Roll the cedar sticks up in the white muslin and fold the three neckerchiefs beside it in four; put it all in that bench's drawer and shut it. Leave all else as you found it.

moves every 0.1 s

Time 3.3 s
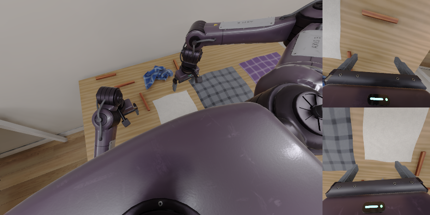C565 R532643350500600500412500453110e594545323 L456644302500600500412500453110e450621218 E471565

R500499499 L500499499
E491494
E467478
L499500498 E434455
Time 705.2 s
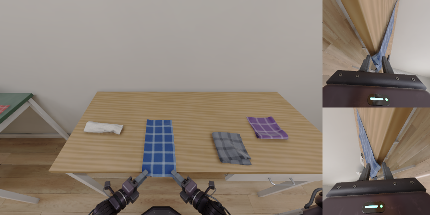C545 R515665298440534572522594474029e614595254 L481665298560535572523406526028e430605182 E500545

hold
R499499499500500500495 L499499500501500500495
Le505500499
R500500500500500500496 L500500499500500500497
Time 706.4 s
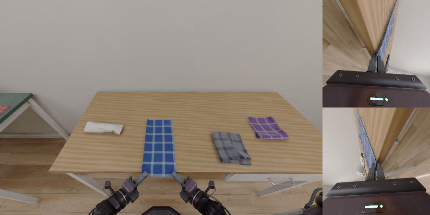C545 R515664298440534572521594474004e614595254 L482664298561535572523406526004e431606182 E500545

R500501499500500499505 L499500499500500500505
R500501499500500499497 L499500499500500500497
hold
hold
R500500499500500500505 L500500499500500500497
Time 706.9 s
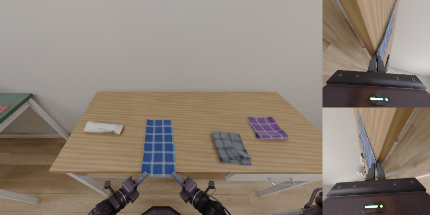C545 R515665298440534572522594474009e614595254 L481664298561534572523406526003e431606182 E500545

R500500499500500500505 L499501499500500500497
R500501498499500500497
hold
L500501499500500500505
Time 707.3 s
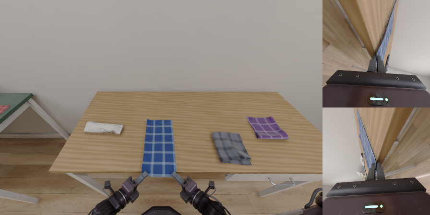C545 R515664298440534572521594474005e614595254 L481664298561534572523406525003e431606182 E500545

R500500499500500499497
hold
hold
hold
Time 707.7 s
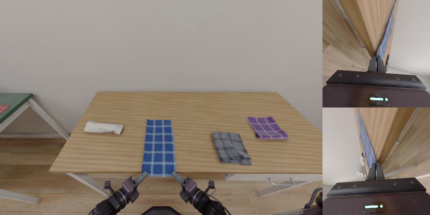C545 R515664298440533573521594475003e614595254 L482664298561533572522406525003e431606183 E500545

hold
R500502499499500499505
hold
hold
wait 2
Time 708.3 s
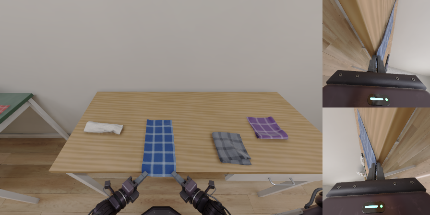C545 R515664298440534573522594474003e614595254 L481664298561533572522406525003e431606183 E500545

R500499500497500500500 L499497500497500500500
R500494501494500500500 L499493501494500500500
R500488504490500499500 L500487504490500500500
R499481508487500500500 L501482507487500500500
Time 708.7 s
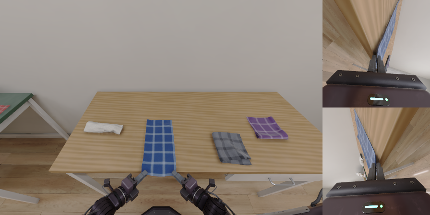C545 R515662299440540569522591466003e617591255 L481661299561540569522408533003e430606182 E500545

R499479513484500500500e515468506 L500479513484500500500
R499479517483499500500e513466507 L500479517482500500500
R499479519482499500500 L499480519482500500500
R499480520482500500500 L499480520483500500500
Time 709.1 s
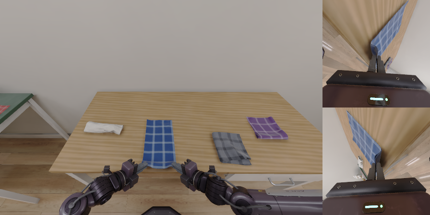C545 R515653306440556557521580444003e623577257 L482653306561556556522420556003e426613193 E500545

R499480520482500500500 L500480520482500500500
R499479520482499500500 L500480520482501500500
R500478521482499499500 L500479522482501500500e470513586
R500478523482500499500 L499477523482500500500e464498592
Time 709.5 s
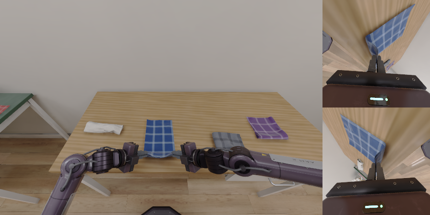C545 R515643316439569540522562425003e623568262 L482643316561569540523437575003e416622224 E500545

R499477524483500500500 L498476524482500500500e464482590
R499476524484500500500 L499475524483500500500e463466584
R500475525484500499500 L499475524484500500500e465453575
R500475525484499499500 L499475524484500499500e474448566
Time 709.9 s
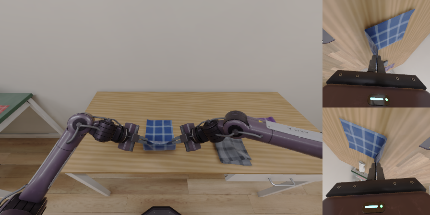C545 R515633327440577522521542412003e619563272 L482633327560577521523458588003e400608259 E500545

R499479528484499500500 L499479528484500499500e487450558
R499489534485500500500 L499488534484500499500e502456553
R500502538488500500500 L499501538487500500500e510462544
R500519537492500500500 L500517537492500500500e513471533
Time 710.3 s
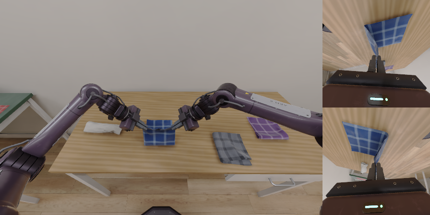C545 R515628342439580503522521405003e609560285 L482628342560580502523480595003e399589282 E500545

R499529535495500500500 L500528535495500500500e516478527
R499533533497501500500 L500532533497500500500e520480526
R500534533497501499500 L500533533498499500500e525480527
R501534533497500499500 L500534534497499500500e537480530
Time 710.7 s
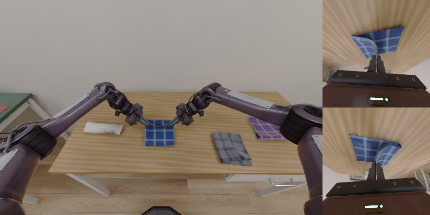C545 R515641355439579498522514403003e594564296 L482641355560580497523486596003e407579293 E500545

R500530531497500500500 L500530531497500500500e547482529
R501524524498501500500 L500523524498500500500e548486522
R501519518499501499500 L500519517499499500500e550493518
R501515515499501499500e457506510 L500516513499499500500e559496514
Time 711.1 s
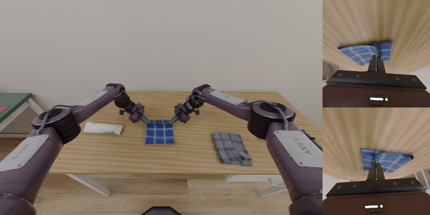C546 R515653367439579494522509403003e576568302 L481653368560579493523491597003e426573302 E500545

R500511512e460506507 L500511512e556498509
R500507509500500500500e466508503 L500505510e541502503
R500504503 L500502503500500501500
hold
